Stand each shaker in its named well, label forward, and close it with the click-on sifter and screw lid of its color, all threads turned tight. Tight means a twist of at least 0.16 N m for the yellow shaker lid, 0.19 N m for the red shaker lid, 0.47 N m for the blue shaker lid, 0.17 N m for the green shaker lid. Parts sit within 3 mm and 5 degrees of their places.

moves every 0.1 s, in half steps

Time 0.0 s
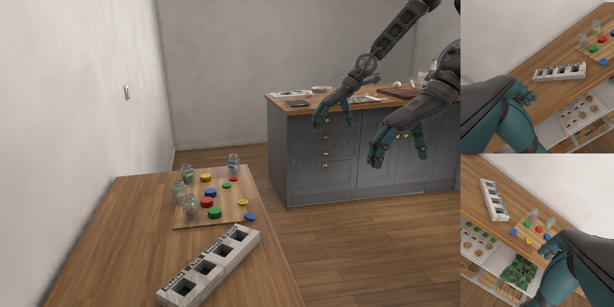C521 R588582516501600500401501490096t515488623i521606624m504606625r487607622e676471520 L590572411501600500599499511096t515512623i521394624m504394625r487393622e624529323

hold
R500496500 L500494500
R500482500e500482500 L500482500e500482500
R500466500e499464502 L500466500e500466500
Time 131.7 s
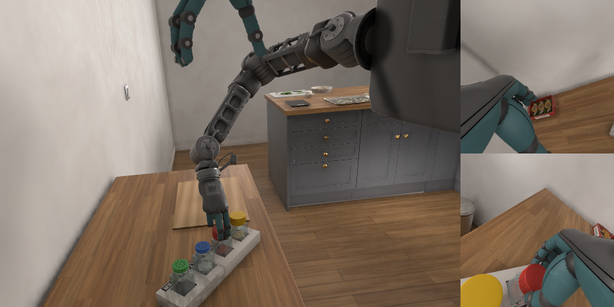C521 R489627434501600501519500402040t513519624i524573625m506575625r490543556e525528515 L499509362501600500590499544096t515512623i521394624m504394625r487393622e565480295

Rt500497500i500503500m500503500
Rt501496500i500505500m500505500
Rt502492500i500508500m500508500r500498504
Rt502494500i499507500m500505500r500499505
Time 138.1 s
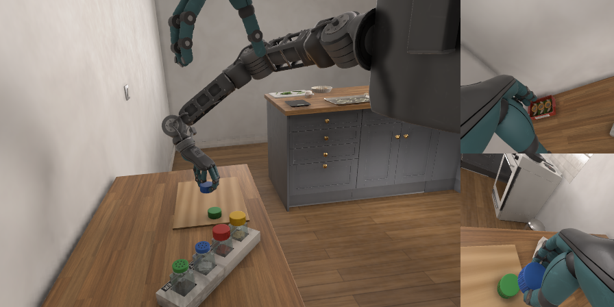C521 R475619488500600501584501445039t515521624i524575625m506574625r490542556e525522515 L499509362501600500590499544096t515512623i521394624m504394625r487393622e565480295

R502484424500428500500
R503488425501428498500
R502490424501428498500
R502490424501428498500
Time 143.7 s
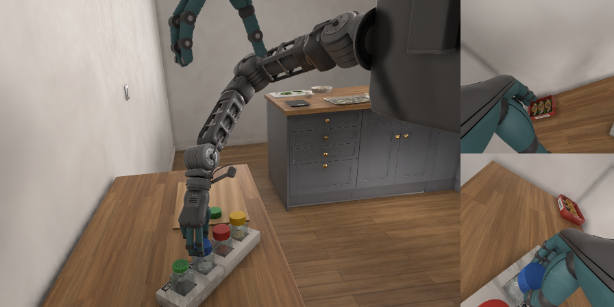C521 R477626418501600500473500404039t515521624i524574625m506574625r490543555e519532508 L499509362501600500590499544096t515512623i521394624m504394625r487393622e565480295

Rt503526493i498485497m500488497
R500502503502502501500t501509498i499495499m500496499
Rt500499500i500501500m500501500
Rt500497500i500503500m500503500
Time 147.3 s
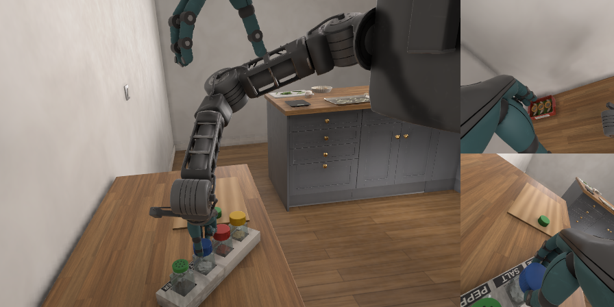C521 R477627418500600500508500600039t515521624i524574625m506575625r490541563e498538467 L499509362501600500590499544096t515512623i521394624m504394625r487393622e565480295

hold
Rr500500497
Rr500501497
hold
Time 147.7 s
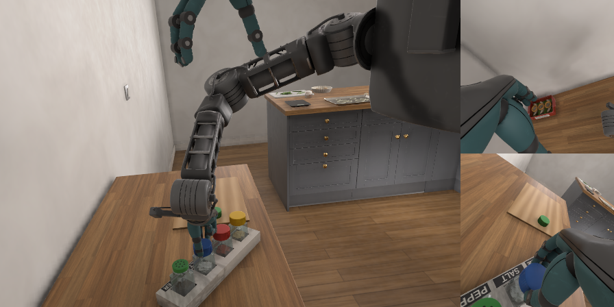C521 R477627418500600500508499600038t515521624i524573625m506574625r490541559e498538467 L499509362501600500590499544096t515512623i521394624m504394625r487393622e565480295

Rr500501497
Re506512505
Re511522508
R500502500500516500500r500501499
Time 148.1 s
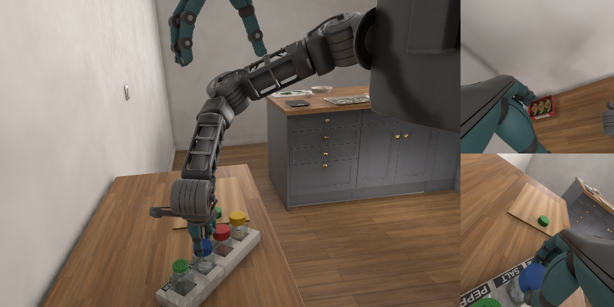C521 R477627418500600501510499600038t515521624i524573625m506574625r490542556e499541468 L499509362501600500590499544096t515512623i521394624m504394625r487393622e565479295

R500502500500546500500
R498502499500574500500e512530491
R498502499500596500500
R499502502500608500500
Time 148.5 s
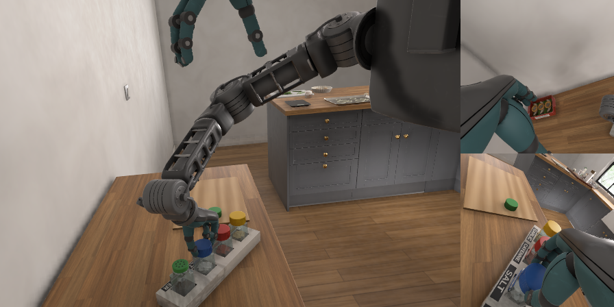C521 R477627418501600501564499577038t514521624i524573625m506575625r490543556e501546467 L499509362501600500590499544096t515512623i521394624m504394625r487393622e565480295

R499502502500612500500
R499502502500612500500
R499502502498612499500
R499502502499612502500
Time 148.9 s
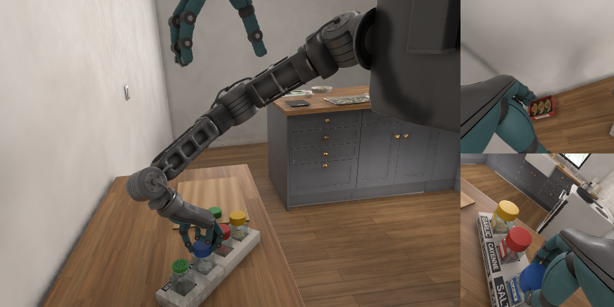C521 R477627418501600501600499504038t514521624i524573625m506575625r490543556e504549473 L499509362501600500590499544096t515512623i521394624m504394625r487393622e565480295

R498502503499612502500
R498502503499612502500t505533489
R498502503499612502500
R498502503499604502500
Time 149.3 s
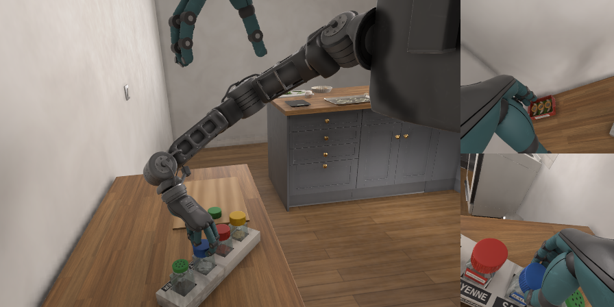C521 R477627418501600500570499429038t515521624i525573625m506575625r490543556e512548490 L500509362501600500590499544096t515512623i521394624m504394625r487393622e565480295

R498502503499590502500
R498502503499572502500
R499502504499554502500
R499502502500544503500
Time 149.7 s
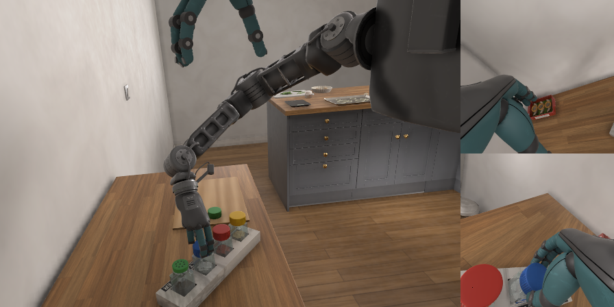C521 R477627418502600500528499404038t511521624i525573625m507576625r490543556e519544501 L500509362501600500590499544096t515512623i521394624m504394625r487393622e565480295

R497502500500542503500t509532490
R496502502500544503500t512533490
R496502502500544503500
R495502504500538503500t515532490
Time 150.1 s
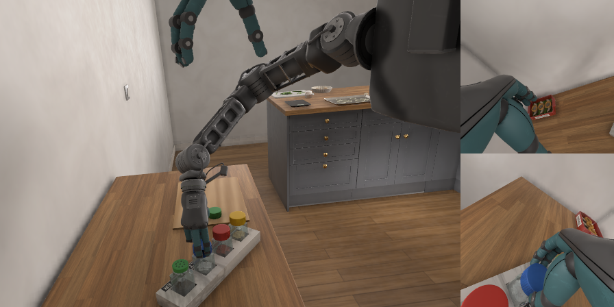C521 R478627418501600499499499400037t507522623i526572625m508576625r490543556e522540506 L500509362501600500590499544096t515512623i521394624m504394625r487393622e565480295

R493502502500526503500t517531490i496485496
R493500502502520501500t519530491i495486496
R499498502500498500500t520530491m497481494
Rt521531490
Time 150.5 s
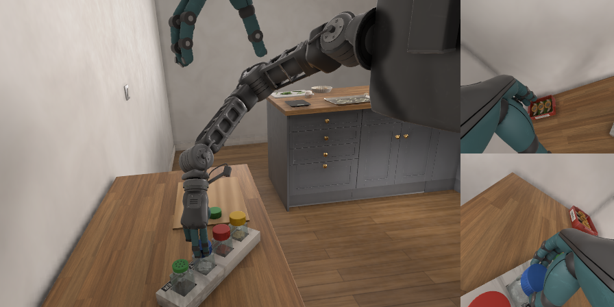C521 R478627418502600499495499400038t507521624i525572625m507576625r490543556e522539507 L499509362501600500590499544096t515512623i521394624m504394625r487393622e565480295

R497500500t522531490
hold
hold
Rt513523495i497489498m499487497
Rt505507499i499497499m500496499
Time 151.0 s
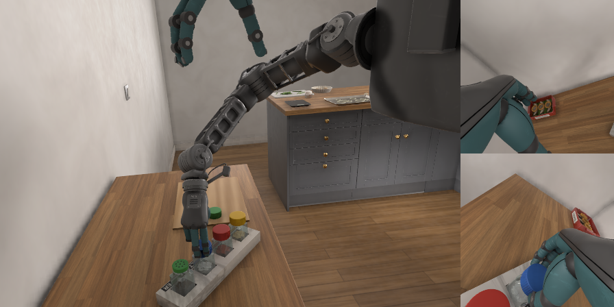C521 R478627418502600499496499400038t508521624i525572625m506576625r490543556e522540507 L500509362501600500590499544096t515512623i521394624m504394625r487393622e565480295

Rt500499500i500501500m500501500
Rt500497500i500503500m500503500
Rt501494500i499505500m500505500
Rt505491500i499509500m500509500r500498505
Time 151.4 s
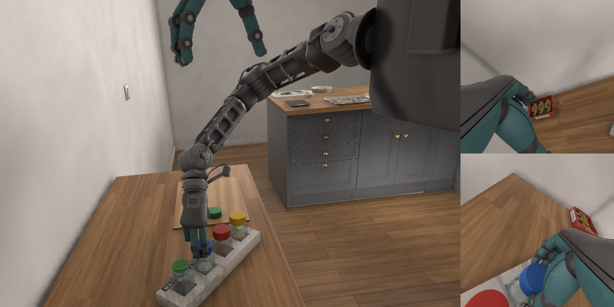C521 R478627418501600499494499400047t508516624i525577625m506580626r490543556e522539507 L499509362501600500590499544096t515512623i521394624m504394625r487393622e565480295

Rt506493501i499508500m500504500r500499505
Rt505497501i499503500m500500499r500499505
Rt503501500m500497500r500499506
Rt502502500
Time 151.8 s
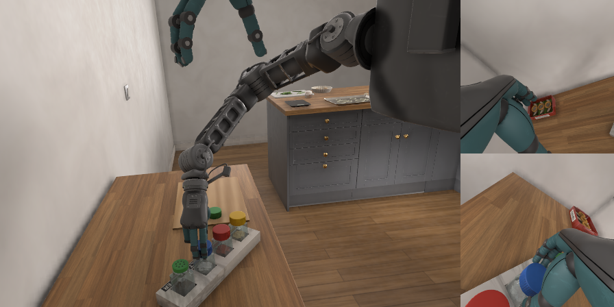C521 R478627418501600499494499400055t514512624i524582625m506581625r490541563e522539507 L499509362501600500590499544096t515512623i521394624m504394625r487393622e565480295

R500494500i500499500
R500474500
R501454506t500496500i500504500m500504500r500500501
R500450523500504500500
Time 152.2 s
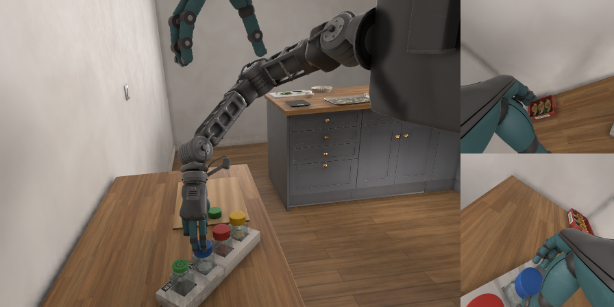C521 R478620419501600499493499400057t515511624i524583625m506583626r490540566e522536509 L499509362501600500590499544096t515512623i521394624m504394625r487393622e565480295

R501458543500508500500
R502474571500514500500
R502492594500518500500t501499500
R504508608503520500500
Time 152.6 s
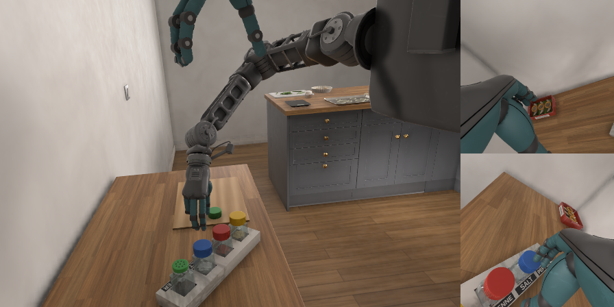C521 R478616436501600499482500402061t515509624i524585625m506585625r490540566e528524517 L499509362501600500590499544096t515512623i521394624m504394625r487393622e565480295

R503518610503522500500
R503526610500524500500
R502530608500524500500
R503536607502524501500
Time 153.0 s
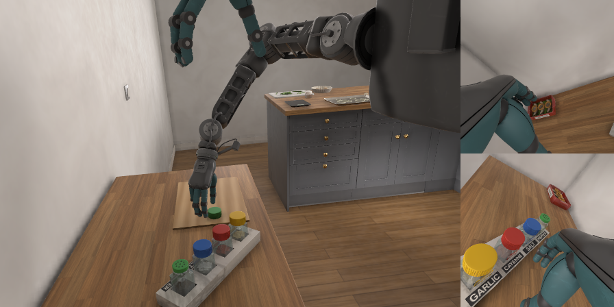C521 R479621459500600500465500406061t515509624i524585625m506585625r490540566e533511522 L499509362501600500590499544096t515512623i521394624m504394625r487393622e565480295

R502538604502524501500
R504542602500522500500
R504544598500520500500
R503544587502518501500
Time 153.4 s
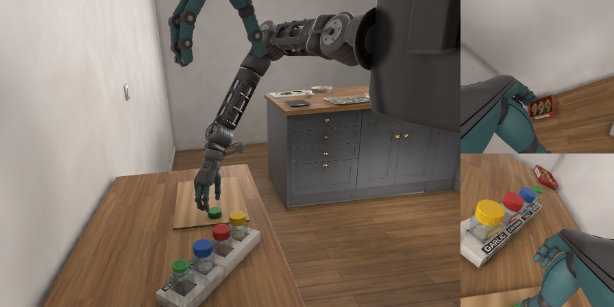C521 R479630481500600501450501413061t515509624i524585625m506585625r490540566e535509523 L499509362501600500590499544096t515512623i521394624m504394625r487393622e565480295

R502542571502514501500
R503536547500508500500
R500528527500506500500
R500516510
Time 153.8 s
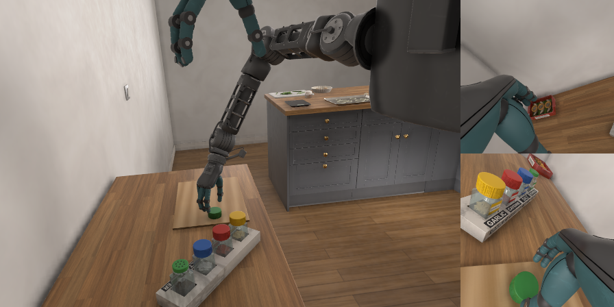C521 R479637491500600501445501417061t515509624i524585625m506585625r490540566e535513523 L499509362501600500590499544096t515512623i521394624m504394625r487393622e565480295

R500506503
hold
hold
R503516500t500501500i500499500m500499500
R504532501t500510500i500495500m500495499r500500499
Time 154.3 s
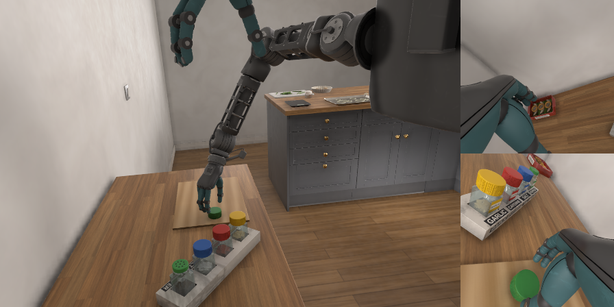C521 R480639491500600501445501417061t515509624i524585625m506585625r490540566e534514522 L499509362501600500590499544096t515512623i521394624m504394625r487393622e565480295

R503534500t500504500i500496500m500497500r499500500
R500524500t500512499i499494500m500494499r500500499
R500512500t500498500i500499500m500500501r500500501
R500504500i500501500m500501500
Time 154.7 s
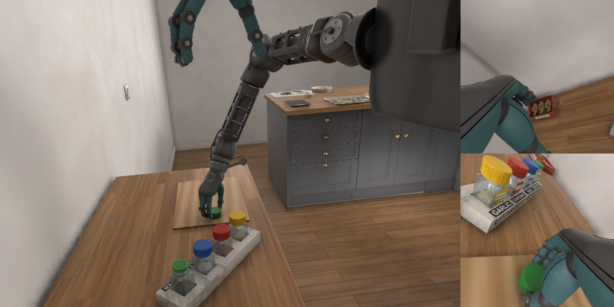C521 R480644491500600501445501417047t515518624i523579625m506579625r490540566e533518521 L499509362501600500590499544096t515512623i521394624m504394625r487393622e565480295

hold
Rt500506500i500494500m500493500
Rt500512500i500488500m500488500
Ri500488500m500488500
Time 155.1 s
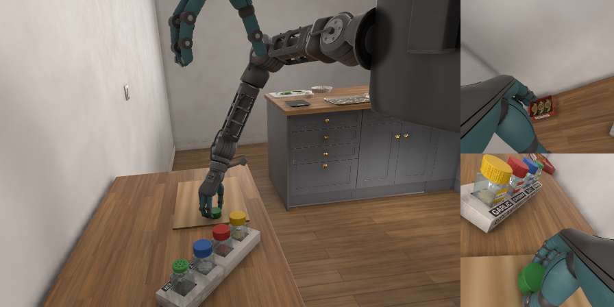C521 R480644491500600501445501417043t515518625i524576625m506576626r490540567e533519521 L499509362501600500590499544096t515512623i521394624m504394625r487393622e565480295

Rt500508499i500498500m500498499r500500499
Rt502522495i499494498m500494497r500500497
Rt503534489i498488497m500488495
Ri498485496m500485494r500500497
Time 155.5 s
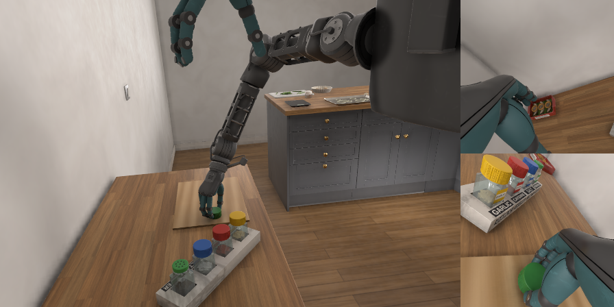C521 R480644491500600501445501417040t515521624i524576625m506576625r490540564e533519521 L499509362501600500590499544096t515512623i521394624m504394625r487393622e565480295

Rt503533489i498480496m499481494r500500497
Rr500500497
Rr500500497
Rt502526493i498485497m500487496r500500497
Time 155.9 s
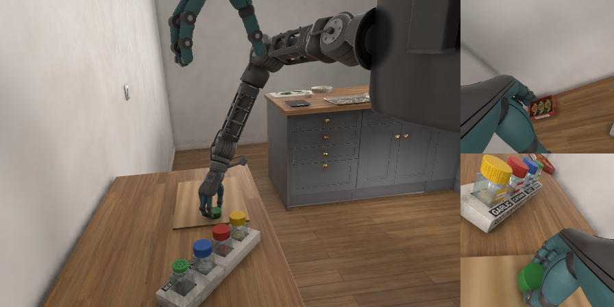C521 R480644491500600501445501417039t516521624i524575626m505574625r490540561e533519521 L499509362501600500590499544096t515512623i521394624m504394625r487393622e565480295

R500496500500498500500t501524494i499487497m500488497
R498472496500490500500r500501497
R497446488500480500500
R493430465500462500500
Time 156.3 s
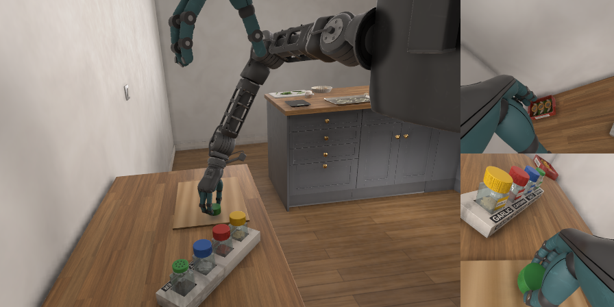C521 R480638490500600501451501413039t515520625i524574625m506574625r490541557e534515522 L499509362501600500590499544096t515512623i521394624m504394625r487393622e565480295

R491426441500446500500t502525493r500501499
R487434423500434500500t502528492i498486497m500487496
R487448418501428498500t503532490i498484496m500485495r500501499
R486462415501424498500t503535489i498482496m500484495r500501499
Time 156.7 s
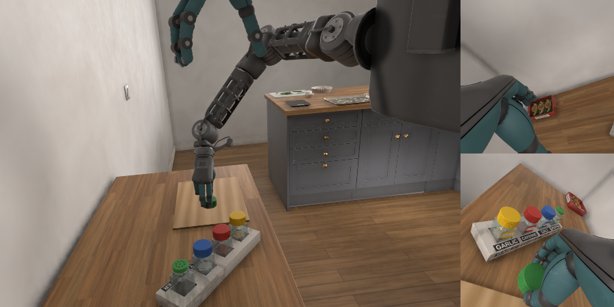C521 R477625474500600501496501400039t515520624i524574625m506574625r490542556e533513521 L499509362501600500590499544096t515512623i521394624m504394625r487393622e565480295

R485468416500424500500
R487472418500426500500
R487476418501426498500t503534488
R487480418501426498500
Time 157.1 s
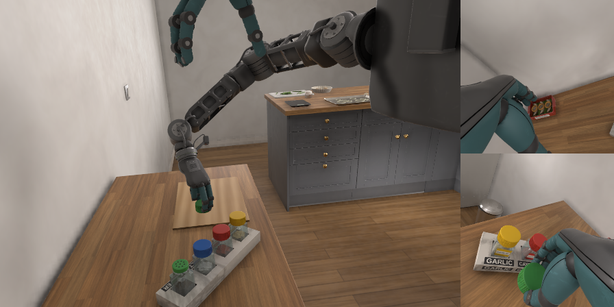C521 R474618456500600501550501413039t515521625i524574625m506574625r490543556e524526514 L499509362501600500590499544096t515512623i521394624m504394625r487393622e565480295

R487484418500424500500
R488486416500424500500e439546422
R486488415501426498500
R486488412501426498500
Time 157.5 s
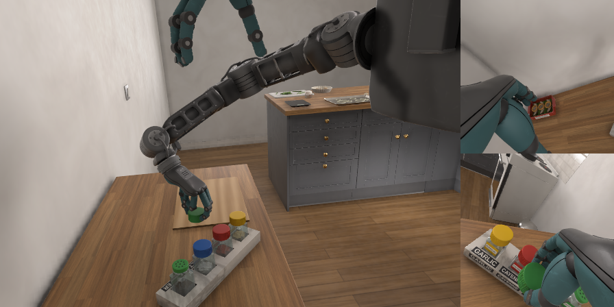C521 R471615438500600500589500454039t515521624i524575625m506574625r490543556e511536497 L499509362501600500590499544096t515512623i521394624m504394625r487393622e565480295

R487492410500426500500e443522395
R487496408500426500500
R483498402500426500500
R485506399502432501500t503530491i498483496m500485495
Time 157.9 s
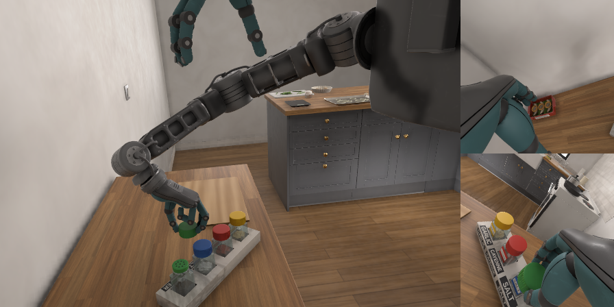C521 R468614418501600500600499508039t515521624i524575625m506574625r490543556e500541473 L499509362501600500590499544096t515512623i521394624m504394625r487393622e565479295

R486514405502440501500t503533489i498481495m500483494
R491522428500454500500t503530491i498483496m500485495
R493528455500470500500t503534489i498481496m500483495
R496520482500484500500t502528492i498485497m500486496
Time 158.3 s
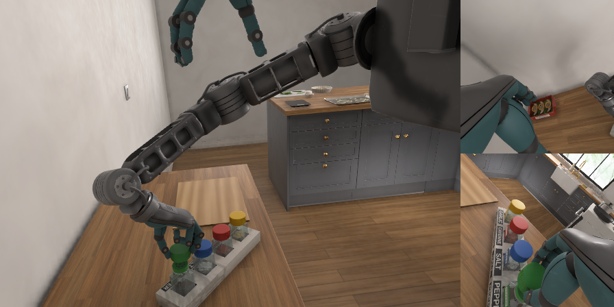C521 R466619402501600500591499542039t515521624i524575625m506574625r490543556e498542451 L499509362501600500590499544096t515512623i521394624m504394625r487393622e565479295

R499508494t502524493i498487497m500488496
Rt502524494
hold
hold
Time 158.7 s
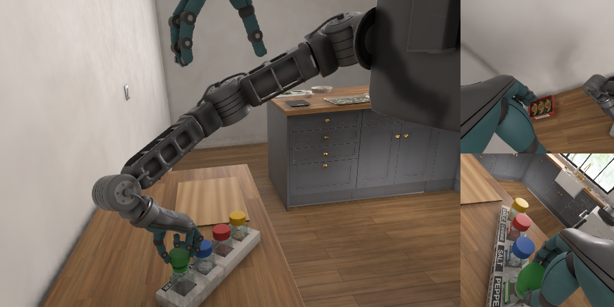C521 R466620401501600500589499545039t515520624i524574625m506574625r490543556e498543449 L499509362501600500590499544096t515512623i521394624m504394625r487393622e565479295

R500504497
R498508496
R500510497
R500510500
